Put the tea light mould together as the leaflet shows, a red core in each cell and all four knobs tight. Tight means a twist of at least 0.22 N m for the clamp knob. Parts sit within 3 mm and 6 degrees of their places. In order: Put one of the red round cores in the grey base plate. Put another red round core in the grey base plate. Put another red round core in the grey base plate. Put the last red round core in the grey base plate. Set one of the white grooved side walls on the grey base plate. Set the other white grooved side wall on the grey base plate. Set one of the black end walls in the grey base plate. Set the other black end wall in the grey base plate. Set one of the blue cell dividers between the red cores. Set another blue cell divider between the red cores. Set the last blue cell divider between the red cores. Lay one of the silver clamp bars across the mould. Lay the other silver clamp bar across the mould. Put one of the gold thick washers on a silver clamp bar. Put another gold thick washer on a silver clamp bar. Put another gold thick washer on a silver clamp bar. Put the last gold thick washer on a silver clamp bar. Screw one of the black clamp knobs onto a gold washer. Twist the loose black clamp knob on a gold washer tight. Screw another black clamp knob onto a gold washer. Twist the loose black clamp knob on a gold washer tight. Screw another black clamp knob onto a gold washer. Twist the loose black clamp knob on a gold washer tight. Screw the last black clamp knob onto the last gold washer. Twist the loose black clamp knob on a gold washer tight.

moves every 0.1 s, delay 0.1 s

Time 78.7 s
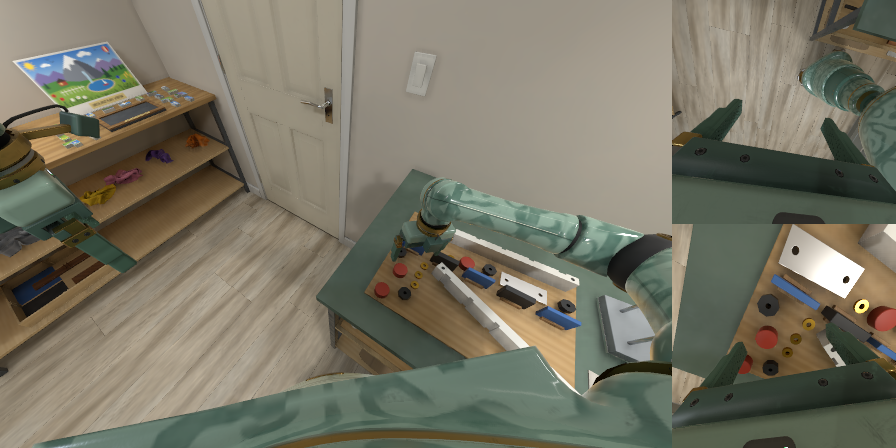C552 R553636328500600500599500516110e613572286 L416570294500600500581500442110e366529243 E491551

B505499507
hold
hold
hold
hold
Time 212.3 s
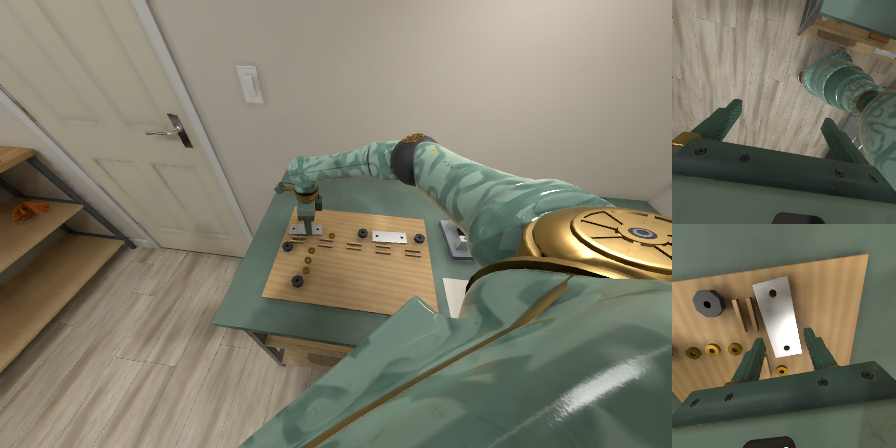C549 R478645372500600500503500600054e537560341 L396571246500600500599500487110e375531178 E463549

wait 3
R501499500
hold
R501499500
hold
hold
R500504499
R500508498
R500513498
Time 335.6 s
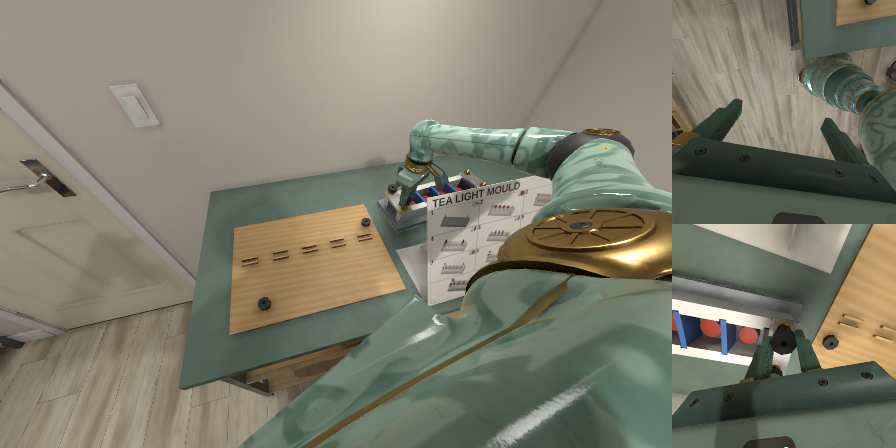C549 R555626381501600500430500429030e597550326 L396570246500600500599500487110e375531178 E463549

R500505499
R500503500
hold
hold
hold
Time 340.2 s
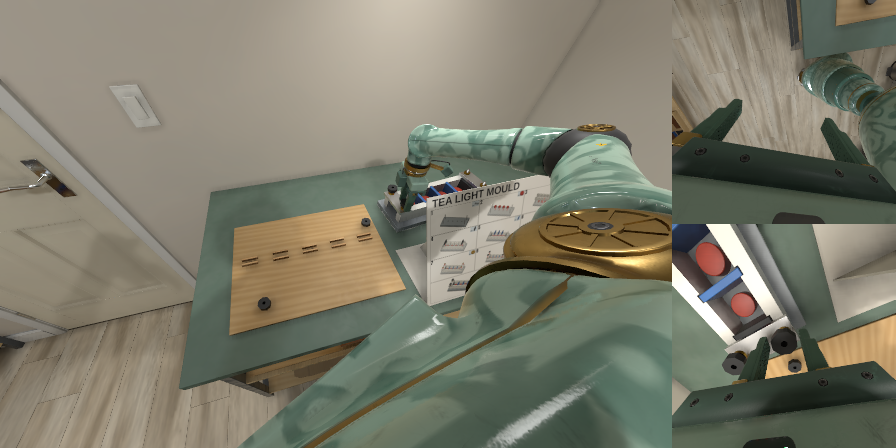C549 R555628381501600499513499401041e596549327 L396571246500600500599500487110e375531178 E463549

R501500499500447500500
R500499500500447500500
R500499500500447500500
R500500500500447500500
R501500500500447500500
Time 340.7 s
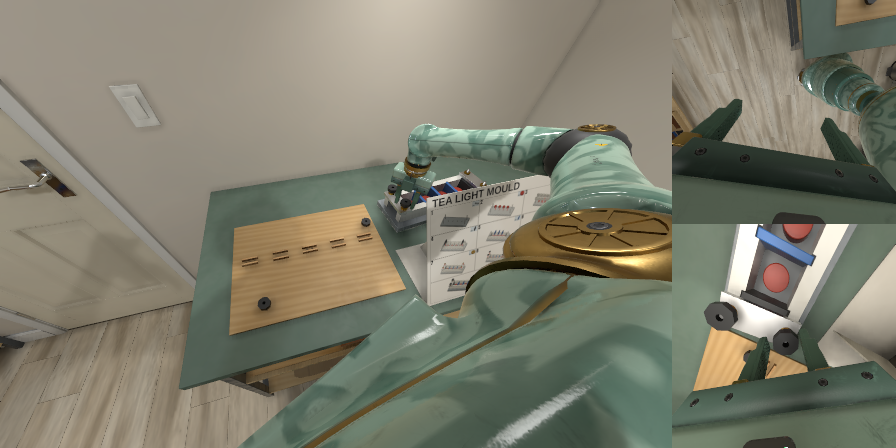C549 R555628381501600500589499454041e596549327 L396570246500600500599500487110e375531178 E463549

R501500499500447500500
R500499499500446500500
R500500500500446500500
R500500500500447500500
R500500500500447500500
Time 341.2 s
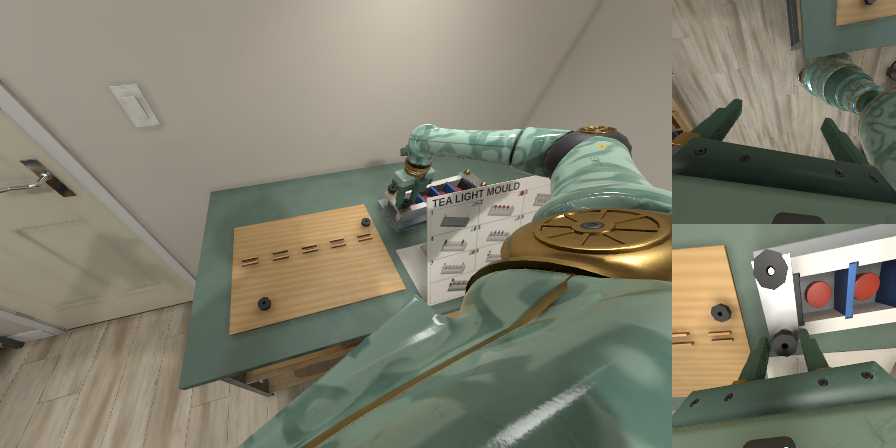C549 R555628381500600500587500549041e597550327 L396570246500600500599500487110e375531178 E463549

R500500499500447500500
R500499500500447500500
R500499500500447500500
R500500500500447500500
R500500500500447500500
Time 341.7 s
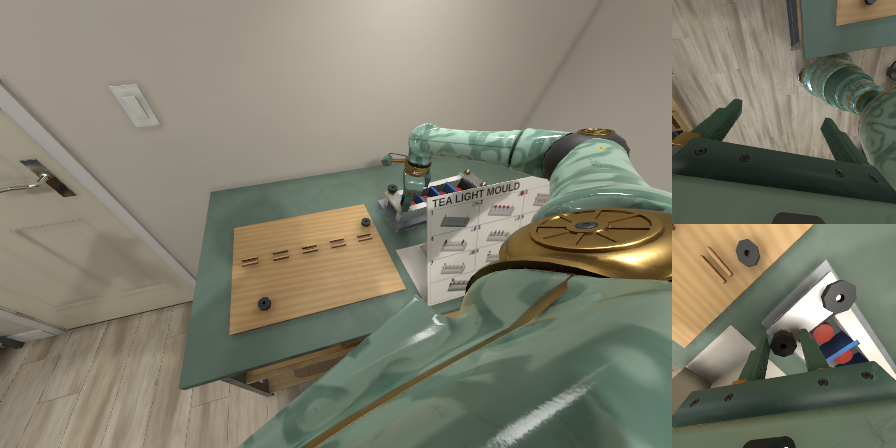C549 R555628381500600499508501600041e597550326 L396570246500600500599500487110e375531178 E463549

R500500499501446500500
R500500499501446500500
R501499500500447500500e500498500
R500499500500447500500
R500499500500447500500
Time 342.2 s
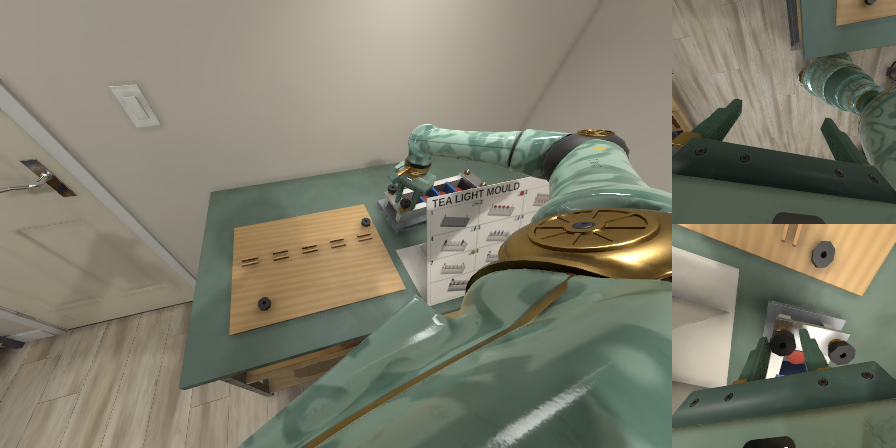C549 R555628381501600499422501562041e597551326 L396571246500600500599500487110e375531178 E463549

R500500499500447500500
R500500500500447500500
R500500500500447500500
R500500500500447500500
R500500500500446500500
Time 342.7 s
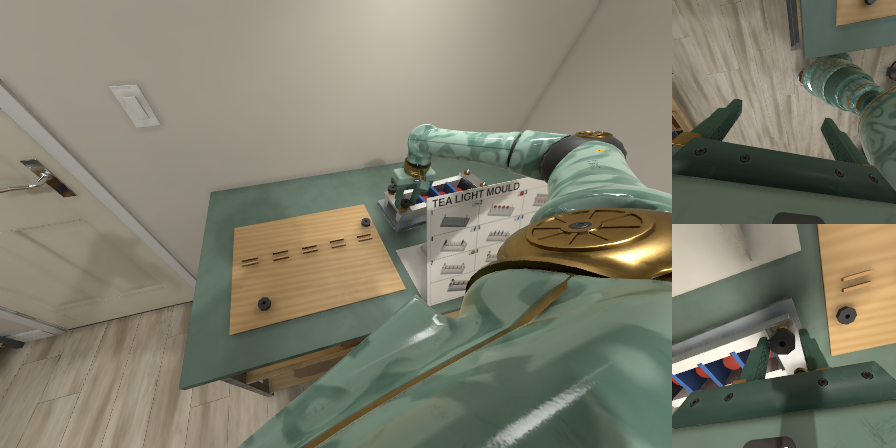C549 R555628381501600499405501469041e597551326 L396571246500600500599500487110e375531178 E463549

R500500500500458501500
R501500500500480501500
R501500499500495500500
hold
hold
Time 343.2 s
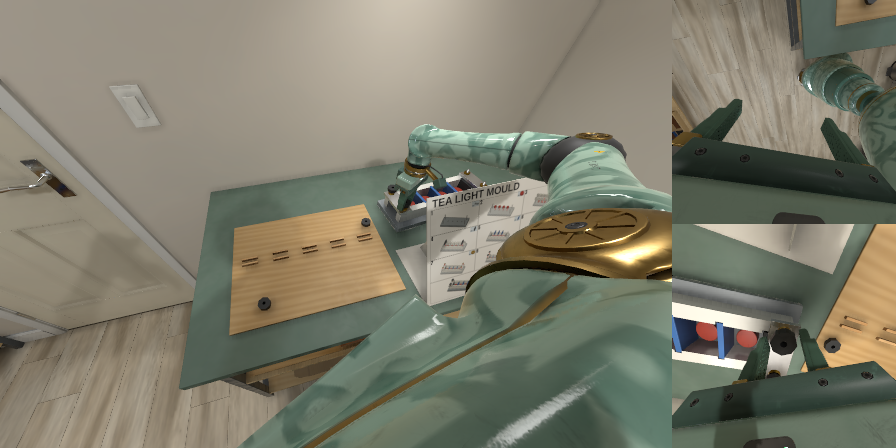C549 R555629381501600499430500429041e597552326 L396571246500600500599500487110e375531178 E463549

R500500500501500500460
R500500500501500500460
R500500500500500500460
R500499499500500500490
R500499499500512500490
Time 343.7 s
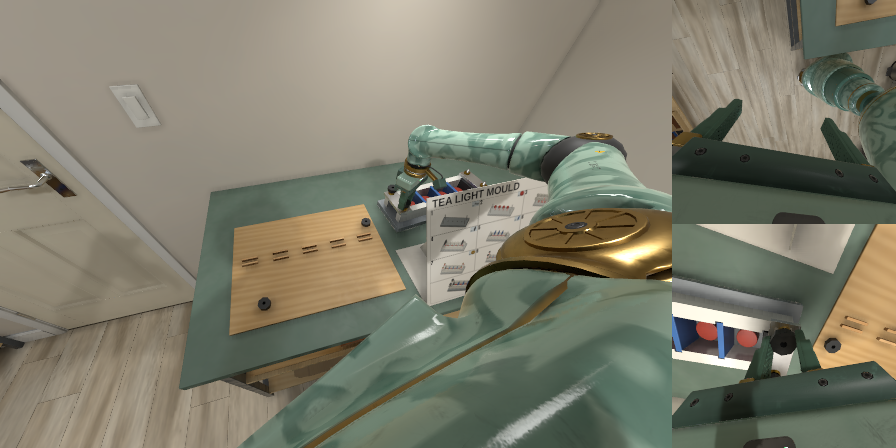C549 R555629381501600500430500429030e597552326 L396571246500600500599500487110e375531178 E463549

R500499499499533500490
R500499499500548500500
R500499499500553500500
R499499499500553500500e499496502
R499499499500553500500
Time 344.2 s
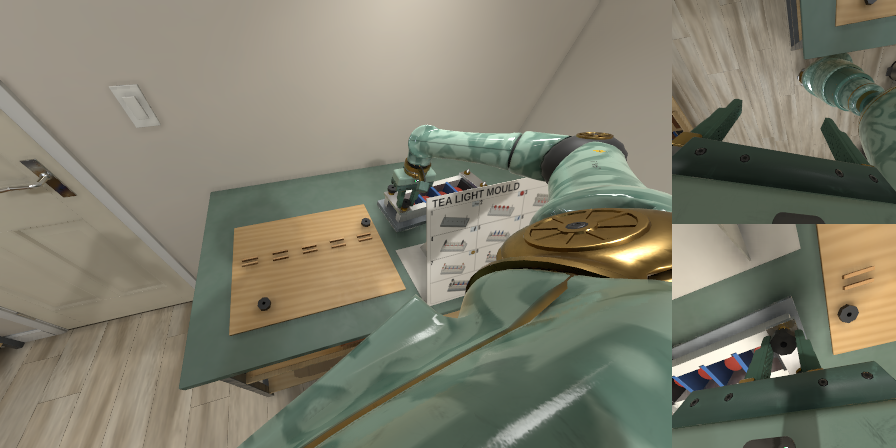C549 R555629381501600500400501491030e597552326 L396571246500600500599500487110e375531178 E463549

R499499499500553500500
R499499499500553500500
R498499499500553501500
R498499499500554500500
R498499499500554500500
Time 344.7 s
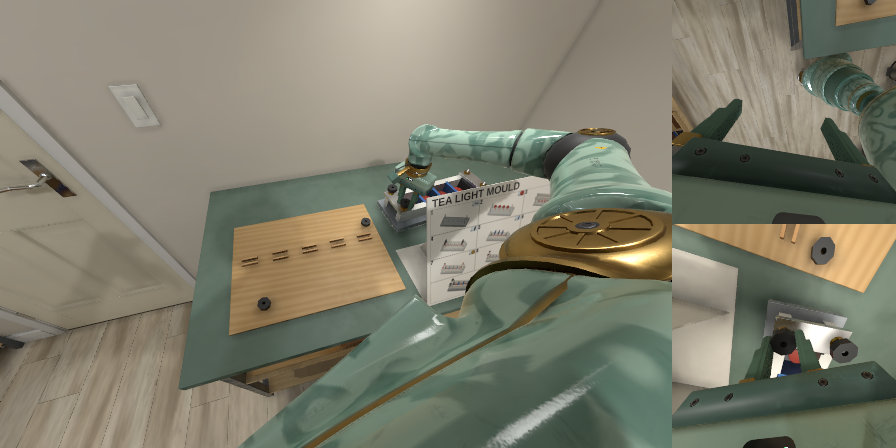C549 R556628381501600499437501577030e597550326 L396570246500600500599500487110e375531178 E463549

R497499500500553501500
R497499500500553500500
R497499500500554500500
R497499501500554500500
R497499501501553500500
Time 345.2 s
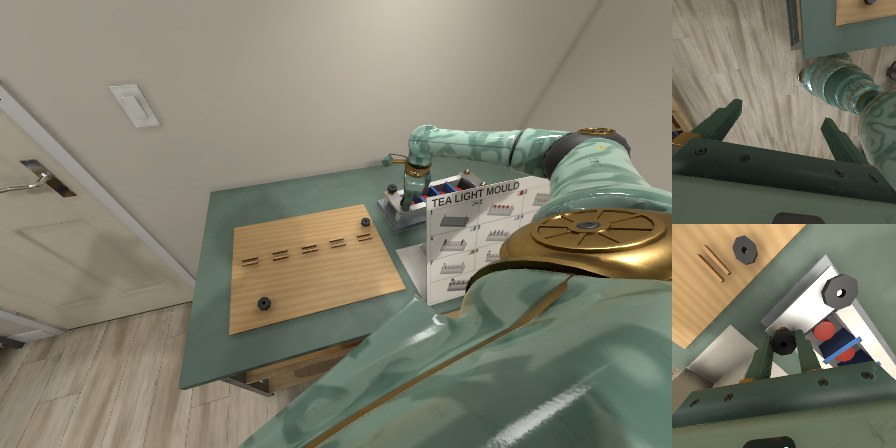C549 R556628381501600499530501595030e596550327 L396570246500600500599500487110e375531178 E463549

R497499501501553500500
R497499502501553500500
R497499502501553500500
R498499502501554500500
R498499502501554500500
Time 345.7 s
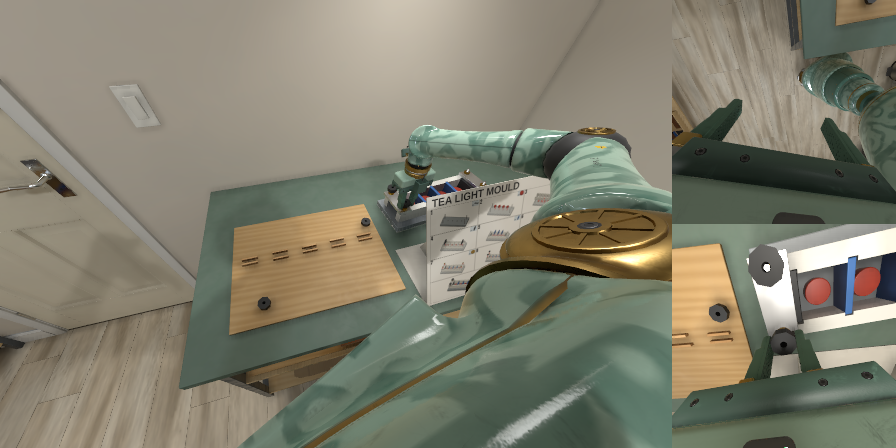C549 R556629380501600499596499529030e597550327 L396570246500600500599500487110e375531179 E463549

R498499503501553500500
R499499503501553500500
R499499503501554500500e498495503
R499499503500554500500
R499498502500553500500
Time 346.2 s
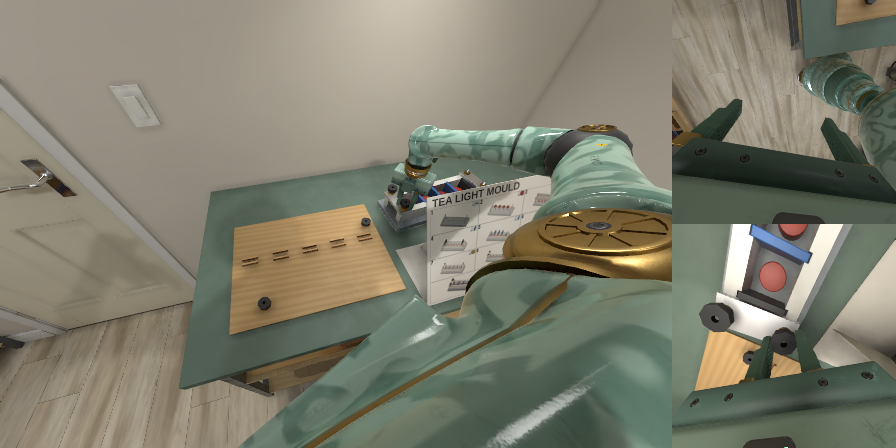C549 R555629381500600499577499436030e597549327 L396570246500600500599500487110e375531179 E463549

R500498502500553499500
R500498502500554499500
R500498502500542499500
R500498501500521500500
hold
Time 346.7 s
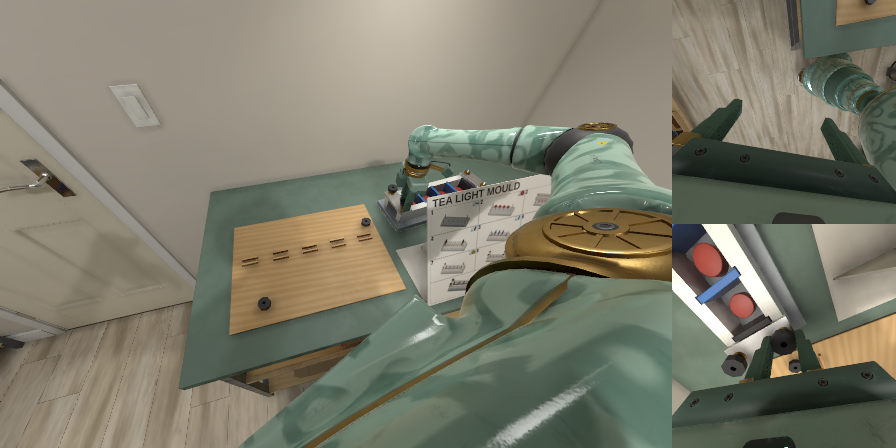C549 R555629381500600499502499400030e596548327 L396570246500600500599500487110e375531178 E463549

hold
hold
R500498501500499500511
hold
hold
R501500500500500499500
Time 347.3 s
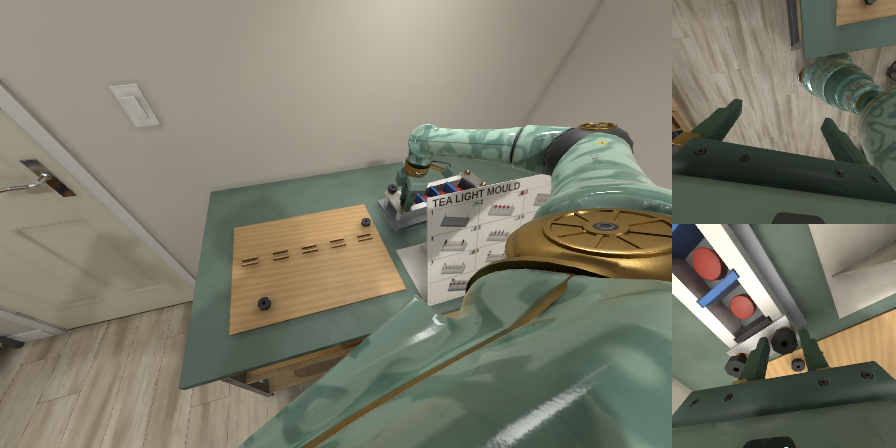C549 R555628381500600499501499400041e596548327 L396570246500600500599500487110e375531178 E463549

R501500499500489499500
R500500499500468500500
R500500500500452500500
R500500500500447500500
R500500499500447500500
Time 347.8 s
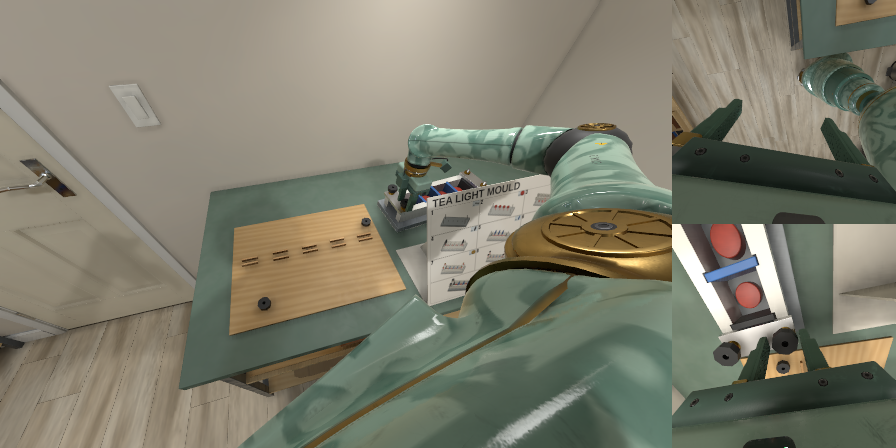C549 R555628381501600500540499408041e596549327 L396570246500600500599500487110e375531178 E463549

R500499499500447500500
R501499500500447500500
R501500500500446500500
R500500500500446500500
R500499500500447500500
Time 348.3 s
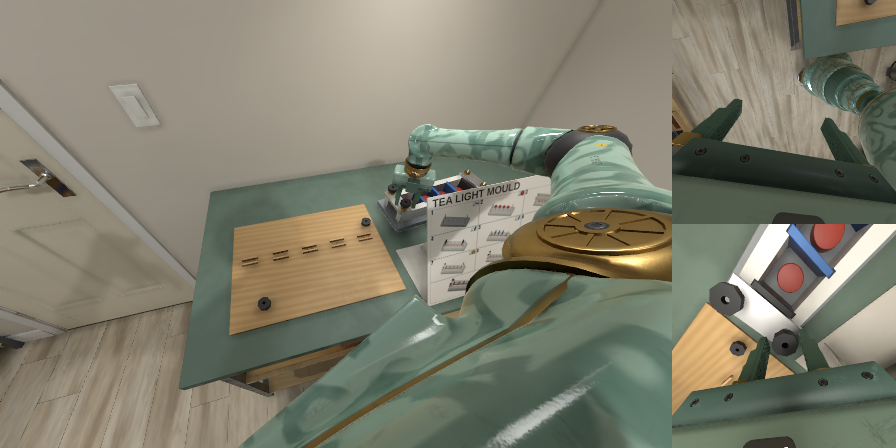C549 R555628381501600500598499482041e597549327 L396570246500600500599500487110e375531178 E463549

R500500499500447500500
R500500499500447500500
R500499500500447500500
R500499500500447500500
R500500500500447500500
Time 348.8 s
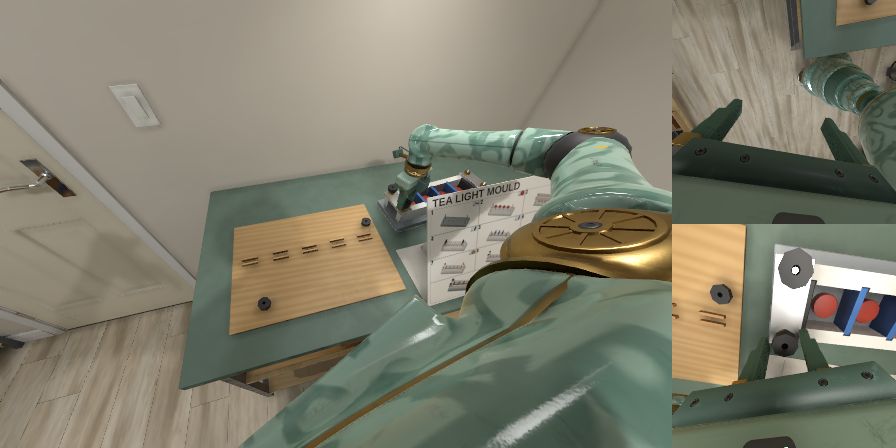C549 R555628381500600500569500572041e597550326 L396570246500600500599500487110e375531178 E463549

R500500499500447499500
R500500500500447500500
R500499500500447500500
R501500500500446500500e500497500
R500500500500446500500
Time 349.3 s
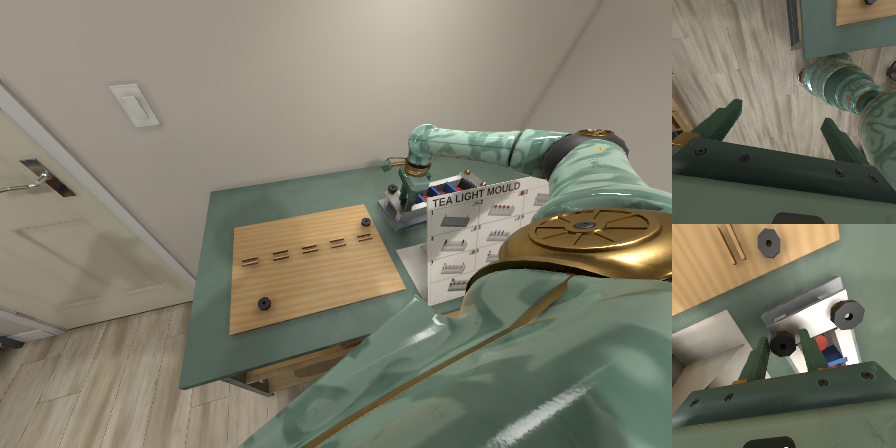C549 R555628381501600499479501598041e597551326 L396570246500600500599500487110e375531178 E463549

R500499500501447500500
R500500499500447500500
R500499499500447500500
R500499500500447500500
R501500500500447500500
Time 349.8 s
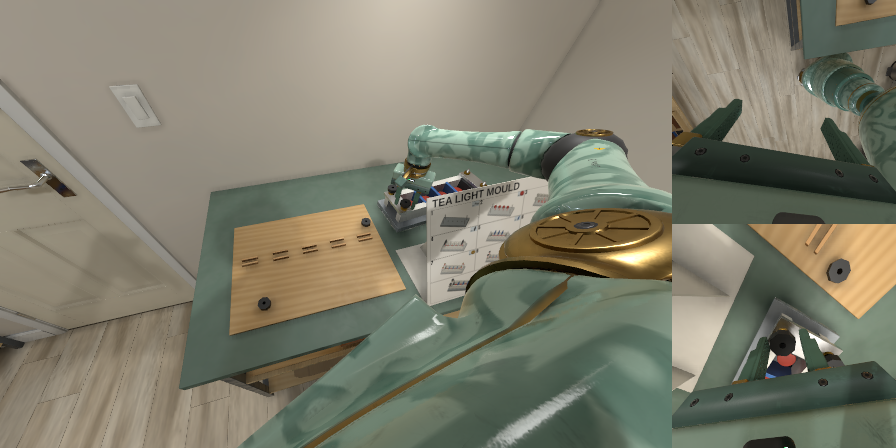C549 R555628381501600499407501537041e596551327 L396571246500600500599500487110e375531178 E463549

R500500500500447500500
R500500500500446501500
R500500500500446501500
R501500500500459500500
R500500499500480500500
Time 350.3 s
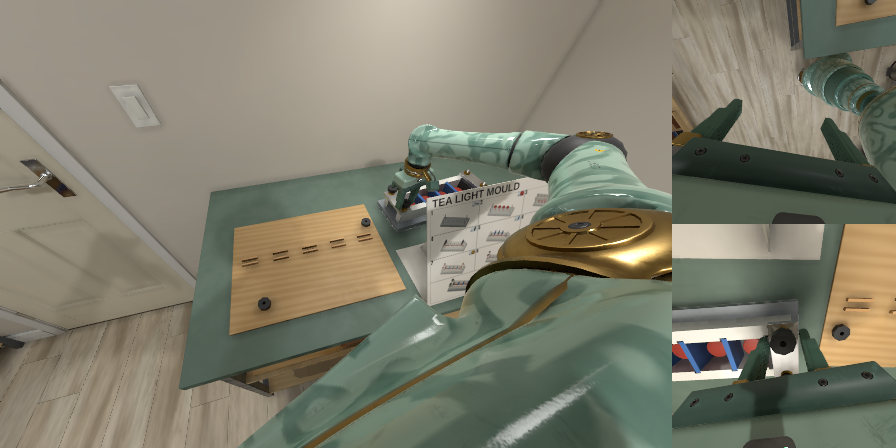C549 R555629381500600499418500443041e597551326 L396571246500600500599500487110e375531178 E463549

hold
hold
R500500500500500500500
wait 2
R501499500500500500460
R501499500500500500460
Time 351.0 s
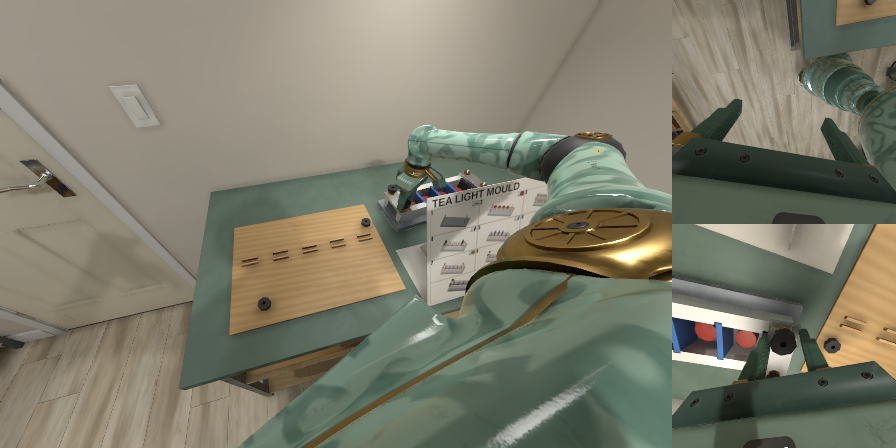C549 R555629381501600499430500429041e597552326 L396571246500600500599500487110e375531178 E463549

R500499500501500500463
hold
R500499500500512500500
R500499500500533500500
R500499500500548500500
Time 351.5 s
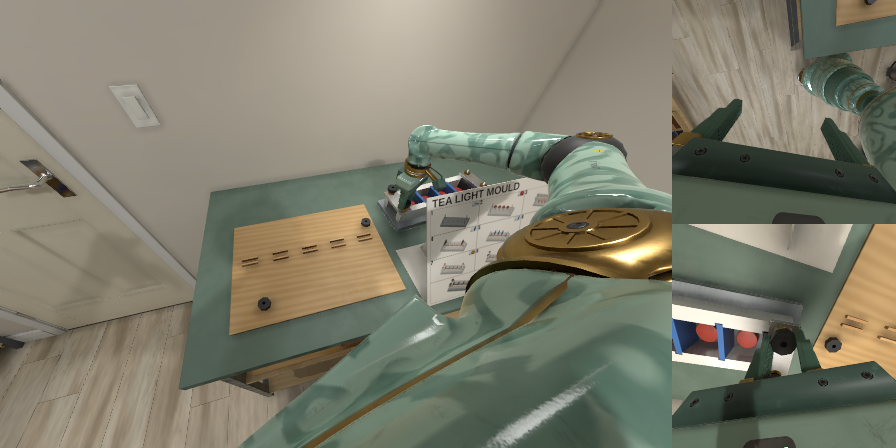C549 R555629381501600499425500433030e597552326 L396571246500600500599500487110e375531178 E463549

R500499499500553500500
R499499499500553500500
R499499499500553500500
R499499499500553500500
R499499499500553500500
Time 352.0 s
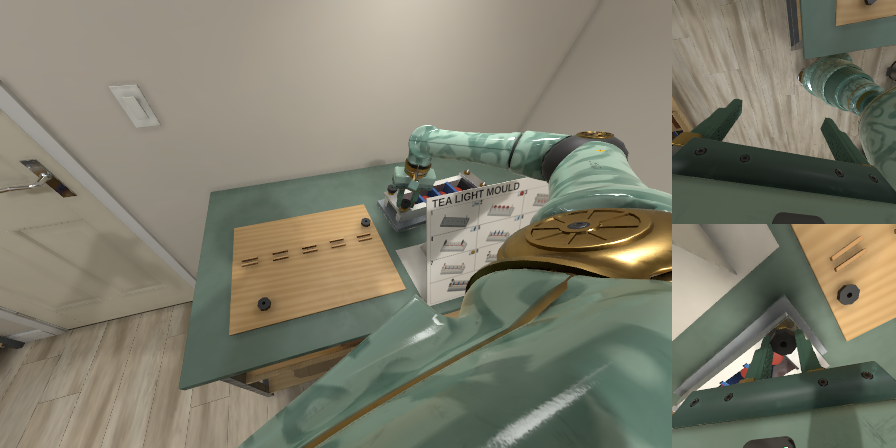C549 R555629381501600500402501520030e597551326 L396571246500600500599500487110e375531178 E463549

R498499499500553500500e499496502
R498499499500554500500
R498499499500554500500
R498499500500553500500
R497499500500553500500
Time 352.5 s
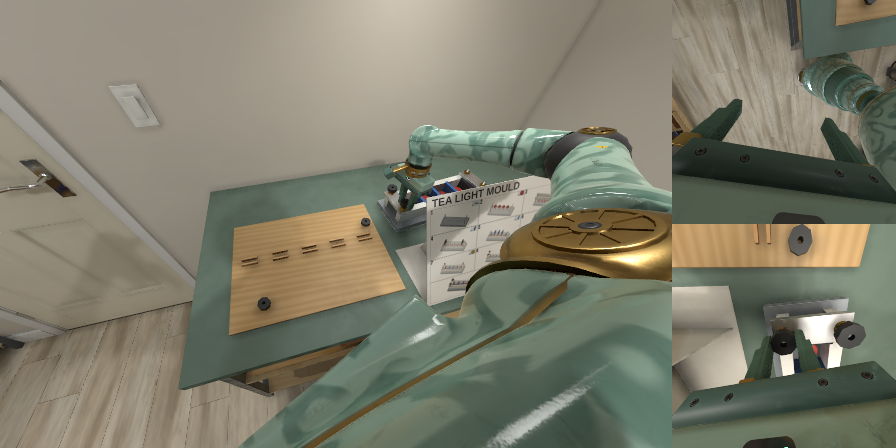C549 R556629381501600500463500593030e597550326 L396570246500600500599500487110e375531178 E463549

R497499500500553500500
R497499501500553500500
R497499501500553500500
R497499501500554500500
R497499502500554501500
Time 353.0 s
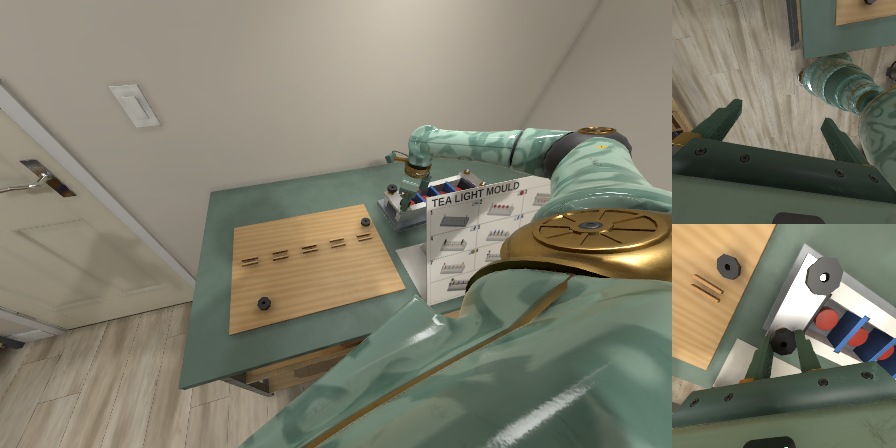C549 R556629381501600500556500583030e597550327 L396570246500600500599500487110e375531179 E463549

R498499502500553501500
R498499502500553500500
R498499502500553500500
R498499503500553500500
R498499503501554500500
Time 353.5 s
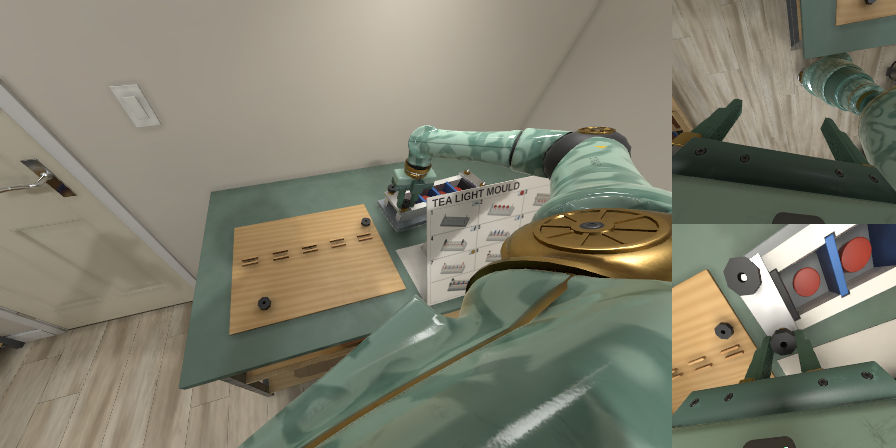C549 R556629380501600499600499500030e597550327 L396570246500600500599500487110e375531179 E463549

R499499503501554500500
R499499502501553500500
R500499502501553500500
R500499502501553500500
R500499502501554500500e500496500
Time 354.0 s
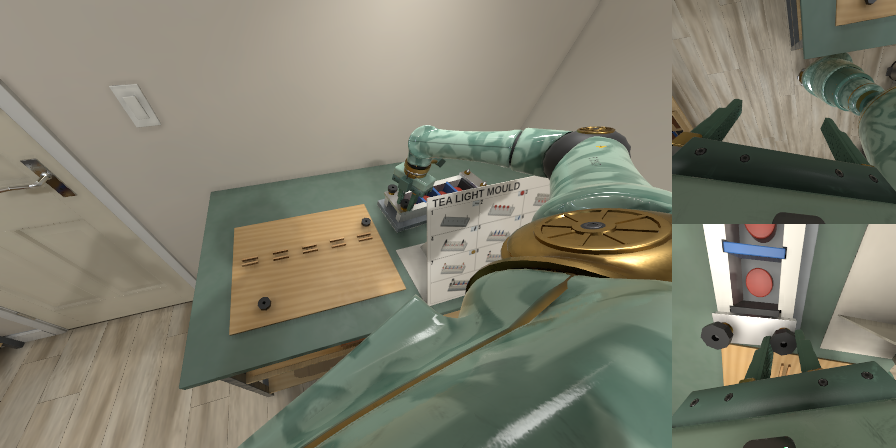C549 R555629380501600499555499417030e597550327 L396570246500600500599500487110e375531178 E463549

R500499502501542500500
R500499501500521500500
hold
hold
R500498501500500500511
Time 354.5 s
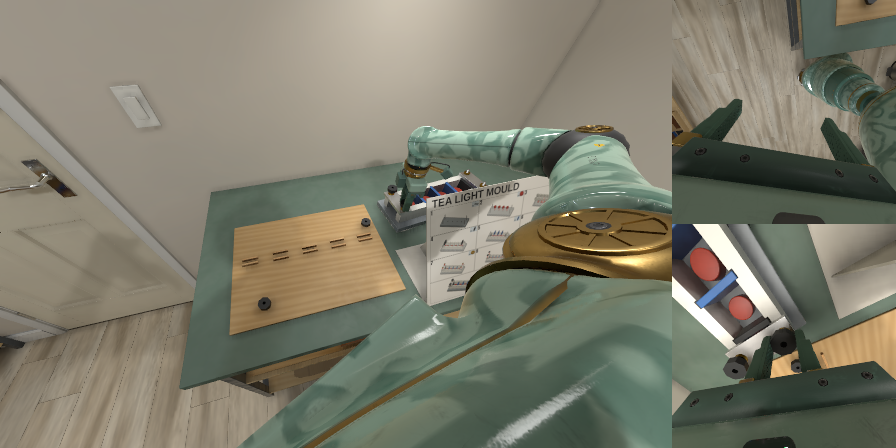C549 R555629381500600499500499400030e596549327 L396571246500600500599500487110e375531178 E463549

hold
hold
hold
R501500499500496500500
R501500499500478500500
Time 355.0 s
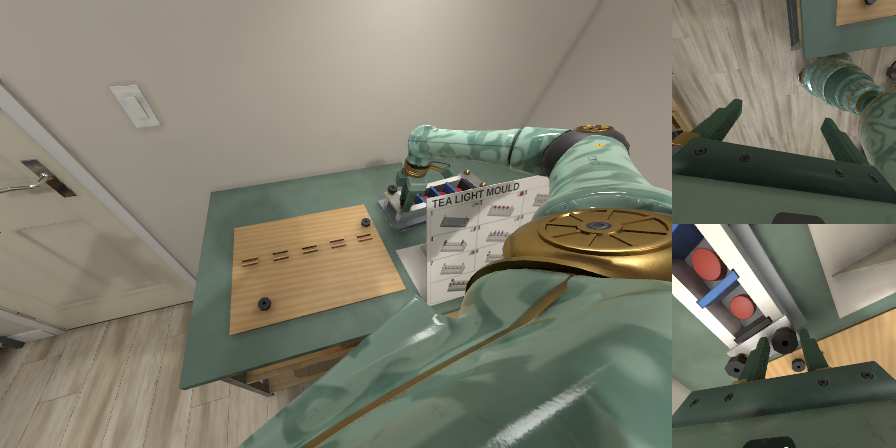C549 R555629381500600499500499400041e596549327 L396571246500600500599500487110e375531178 E463549

R500500500501458500500
R500500500501448500500
R500500500500447500500
R500499500500447500500
R500499499500447500500
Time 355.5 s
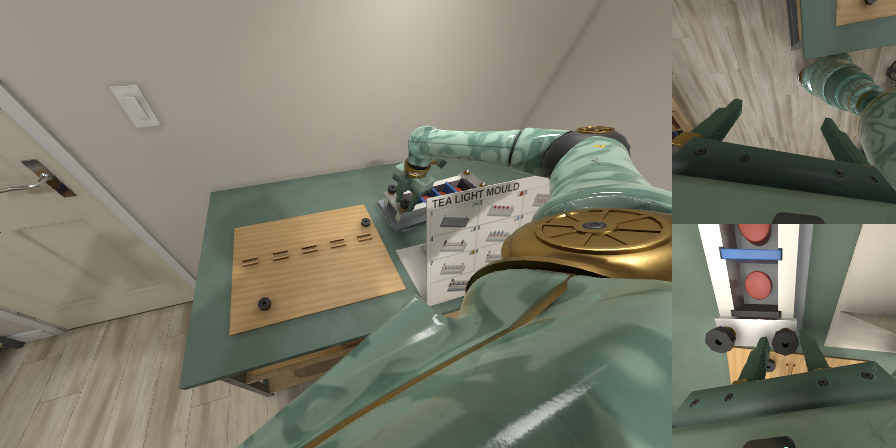C549 R555629381500600500565499424041e596550327 L396571246500600500599500487110e375531178 E463549

R500500499500447500500
R501500500500447500500
R501500500500447500500
R500499500500447500500
R500500499500446499500
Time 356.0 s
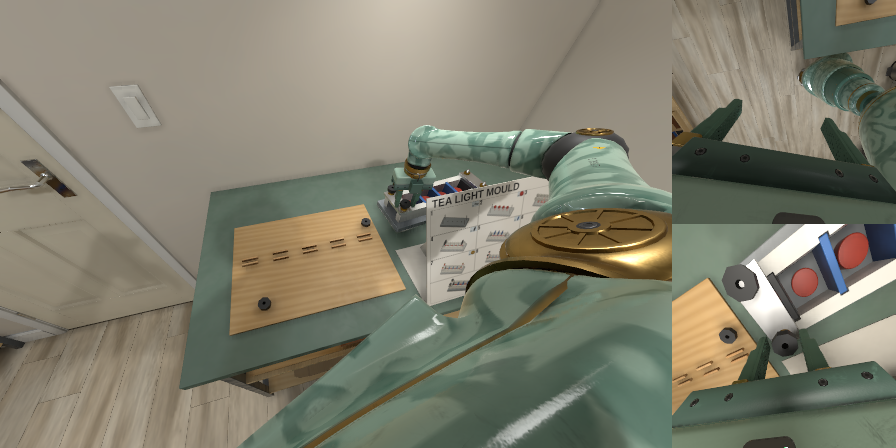C549 R555629381500600499599500511041e597550327 L396571246500600500599500487110e375531178 E463549

R500500500500446500500
R500499500500447500500e499497502
R500500500500447500500
R500499500500447500500
R501500499500447500500
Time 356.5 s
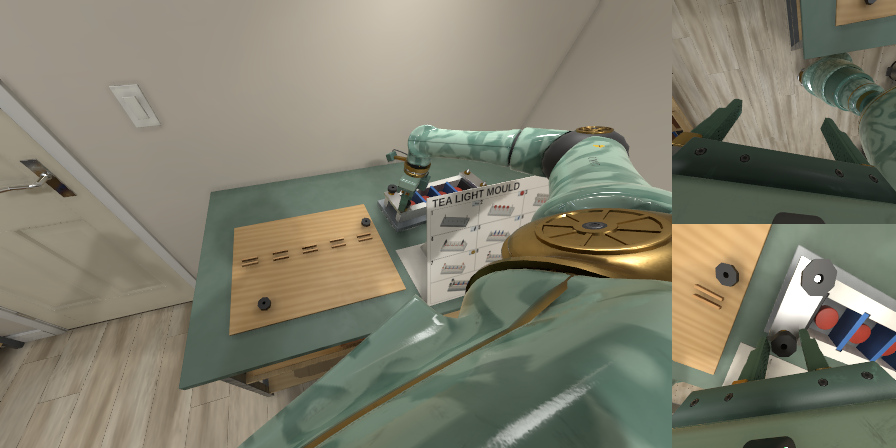C549 R555629381501600499545500589041e596550327 L396571246500600500599500487110e375531178 E463549

R500499499500447500500
R500499500500447500500
R500500500500447500500
R500500500500447501500
R500500499500447501500
